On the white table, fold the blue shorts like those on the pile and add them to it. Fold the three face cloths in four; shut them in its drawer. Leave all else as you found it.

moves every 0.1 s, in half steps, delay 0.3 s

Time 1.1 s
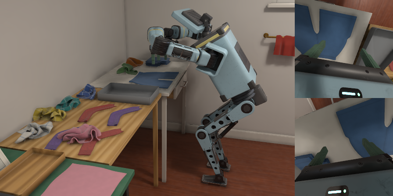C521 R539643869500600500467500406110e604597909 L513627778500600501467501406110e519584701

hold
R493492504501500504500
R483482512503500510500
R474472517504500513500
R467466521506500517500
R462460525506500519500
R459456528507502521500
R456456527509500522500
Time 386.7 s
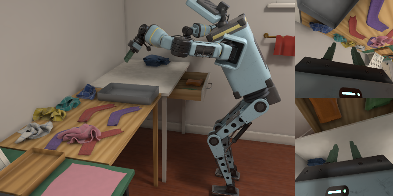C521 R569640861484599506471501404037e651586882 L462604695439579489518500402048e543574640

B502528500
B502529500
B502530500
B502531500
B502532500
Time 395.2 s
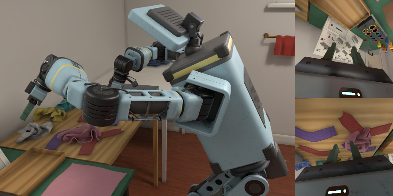C521 R451639594470595502492500400037e514583654 L388604494440579488519500402048e469574440

R457508457499496504500
R475504475
R491500492501498502500
hold
hold
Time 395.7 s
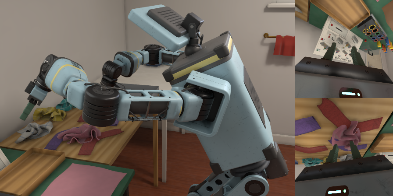C521 R439641582466594501497500400037e505584642 L388604494440579488519500402048e469574440

hold
hold
R502510493502506506500
R504520486504514511500
R504528480505516515500
R503530478506518517500
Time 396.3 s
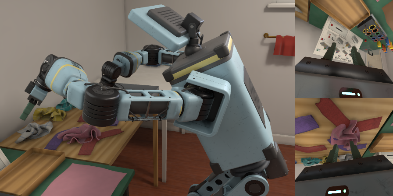C521 R439641582465594501497500400037e505584642 L388604494440579488519500402048e469574440

R505532475506520517500
R505534477506522519500
R505534475507522521500e481516460
R505534475507522521503e482518457
R507534475505522522500e483526453
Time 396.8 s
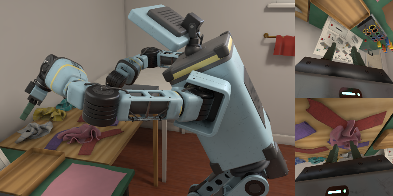C521 R440649576453587513480503402037e501589635 L388604494440579488519500402048e469574440

R507534475505522522500
R507532477506522519500
R505528477506520517500
R506524479505516515500
R505520484504514513500
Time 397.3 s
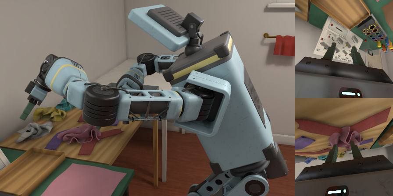C521 R442658569441575529459502409040e497596622 L388604494440579488519500402048e469574440

R503512491502508508500
hold
hold
R495506504500500500500
R489512506
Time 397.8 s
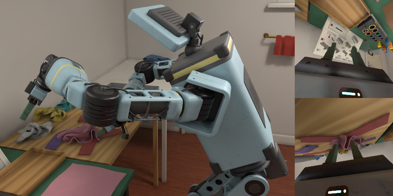C521 R443663565437567539448500415040e496601614 L388604494440579488519500402048e469574440

R486516509
R484516509500500500497
R484518509e500502500
R484518509
R484516507
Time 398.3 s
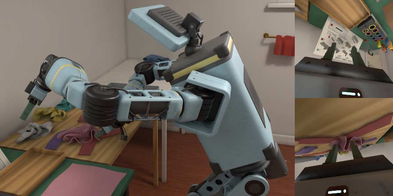C521 R440666566437567539447500415040e496603614 L388604494440579488519500402048e469574440

R484516507
R485516507
R487514506
hold
hold
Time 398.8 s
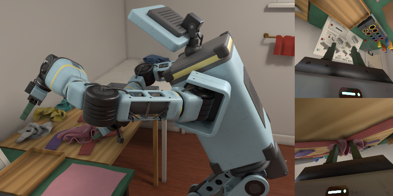C521 R436671568437567539447500415037e496604614 L388604494440579488519500402048e469574440

R500500500498500501497
R500500500498500501509
hold
hold
hold
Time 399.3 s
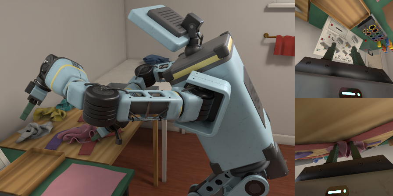C521 R435672569437567539448500415034e496605614 L388604494440579488519500402048e469574440

hold
hold
R500500500500500500490
hold
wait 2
R500500500500500500492
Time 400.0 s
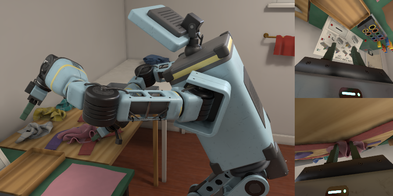C521 R435672569437567539448500415026e496605614 L388604494440579488519500402048e469574440

hold
hold
hold
R500500500500500500491
hold
hold
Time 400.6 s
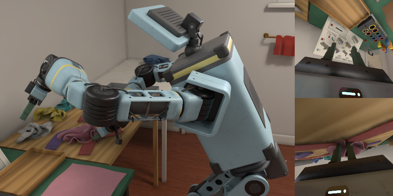C521 R435672569437567539448500415018e496605614 L388604494440579488519500402048e469574440

hold
R500500500500500500495
hold
hold
hold
hold
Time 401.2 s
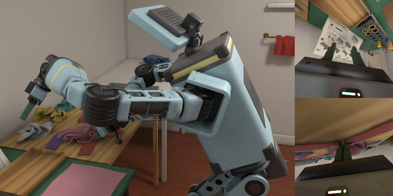C521 R435672569437567538448499415003e496605614 L388604494440579488519500402048e469574440

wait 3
R497478503498498492500
R496458506493496485500
R496448506491496484500e500460527
R497450505490496482500e502460527
R494450506490496482500e500464521
R492454507490494482500
R490452509492494482500
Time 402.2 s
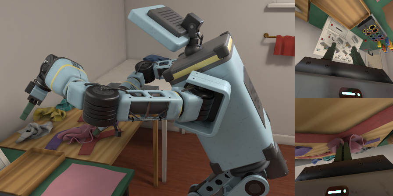C521 R434663570443575533450500413003e496597619 L388604494439579488519500402048e469574440

R490450509492494482500
R490452509492494482500
R490454509491494480500
R489452510489494480500e501472504
R487452511490494482500
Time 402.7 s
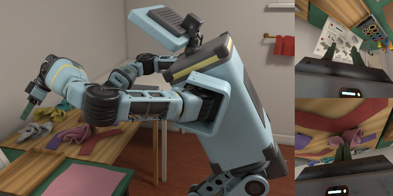C521 R432650572455586524455501411003e497590624 L388604494440579488519500402048e469575440

R485452511492492482500
R485454511492492482500
R483452512492494482500
R485456511493494484500
R492474507495496491500
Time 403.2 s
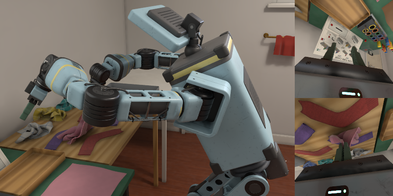C521 R428637576471595513461501408003e497584624 L388604494440579488519500402048e469575440

hold
R500500500500500500500
hold
hold
hold
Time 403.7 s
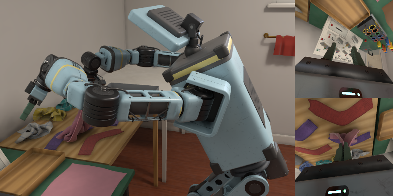C521 R425629578480598508464500407003e497582621 L388604494440579488519500402048e469575440

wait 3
R496478501499494498500
R490458503499488498500
R489446504499484498500
R490442503499482498500e502466487
R493436504500482500500e503462489
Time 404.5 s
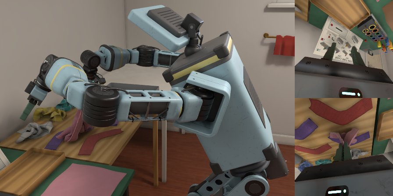C521 R424625578481598507468500405003e496580620 L388604494440579488519500402048e469575440

R496434506502482499500e503464484
R496432506501480497500e504466480
R497430505499478498500e501464479
R500428506499478498500e506462479
R502426508499478498500
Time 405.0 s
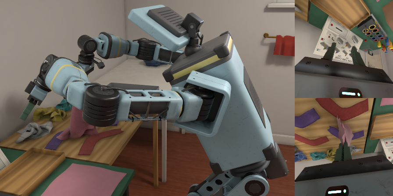C521 R422608579481598504485501401003e497570615 L388604494440579488519500402048e469574440

R502426508499476498500
R505428509499474498500
R510430511501474497500
R515430514501474497500
R521432518502476499500
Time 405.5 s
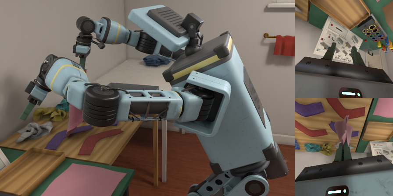C521 R423587581483599499507500400003e499560608 L388604494440579488519500402048e469574440

R526436521502476499500
R529440524499476498500
R531444524499478498500
R531448524501478497500
R530452522501480497500
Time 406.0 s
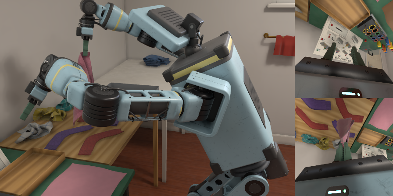C521 R429569587486599496530500405003e503551604 L388604494440579488519500402048e469574440

R530456520502482499500
R527464519500486500500
R516478512499492498500
hold
hold
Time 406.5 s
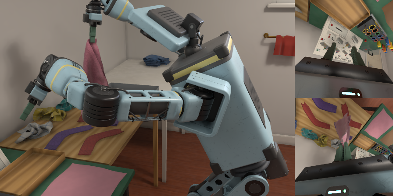C521 R437556592487599494546500411003e507544607 L388604494440579488519500402048e469574440

hold
hold
hold
hold
hold
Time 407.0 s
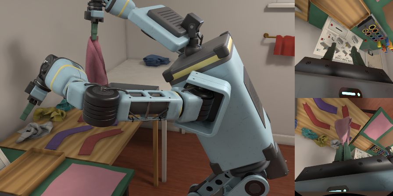C521 R437556593489599494547500412003e508543605 L388604494440579488519500402048e469574440

hold
hold
hold
hold
hold
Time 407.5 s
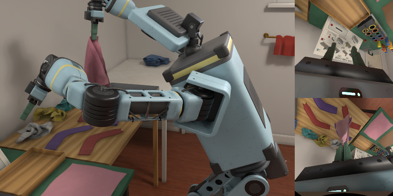C521 R437556593489599494547500412003e508543605 L388604494440579488519500402048e469574440

hold
hold
hold
hold
hold
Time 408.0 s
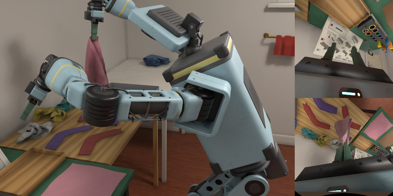C521 R437556593489599494547500412003e508543605 L388604494440579488519500402048e469574440

R500500500500498500500
hold
hold
hold
hold
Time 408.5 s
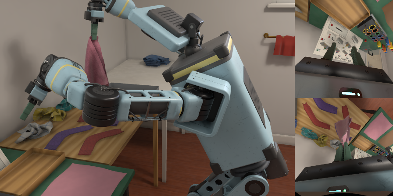C521 R437556593489599494548500412003e508543604 L388604494440579488519500402048e469574440

hold
hold
hold
hold
hold
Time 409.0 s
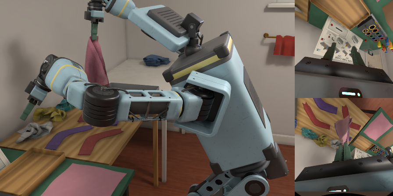C521 R437556593489599494548500412003e508543604 L388604494440579488519500402048e469574440

hold
hold
hold
hold
hold
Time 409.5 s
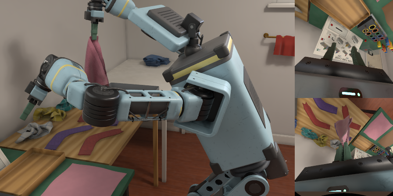C521 R437556593489599494548500412003e508543604 L388604494440579488519500402048e469574440

hold
hold
B500498500
B500497500
B500495500
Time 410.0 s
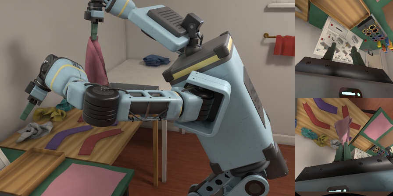C521 R437556593489599494548500412003e508543604 L388604494440579488519500402048e469574440

B500494500
B500493500
B500491500
B499489500
B499488500
